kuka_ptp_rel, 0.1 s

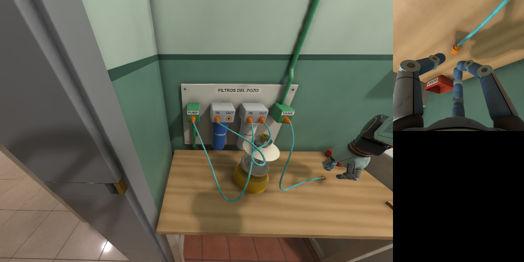R joints 39 16 86 15 50 -69, 497 -342 78, 27 -14 -95, 89 42 19, 18, tips 0 -35 147, 4 2 145, -9 4 147. Torso joints 21. Base. Camera 111 213 523, 82 3 -57, 4 -100 0

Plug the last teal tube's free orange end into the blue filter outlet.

PTP_REL {A1 -0.81, A2 0.58, A3 0.25, A4 -1.51, A5 -1.62, A6 -0.34}
GRIP(16.3)
